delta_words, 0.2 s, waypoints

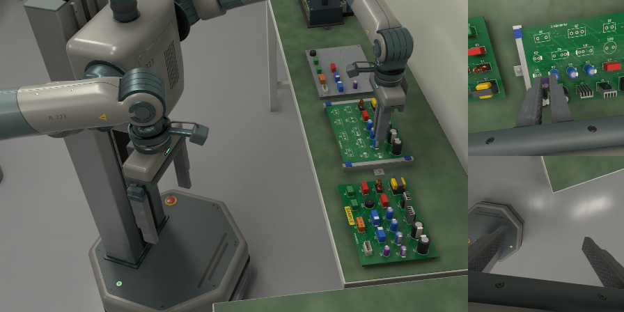R -177 773 683, 0 100 0, -37 0 -93, 128. L 299 956 1062, -1 100 1, -8 -1 100, 12. Base. Camera 1039, -5 69 72, 100 7 0

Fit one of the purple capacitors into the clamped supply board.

R right 0 tipaway 0 L right 2 down 21 near 18 tipaway 0 close 12 B500500500
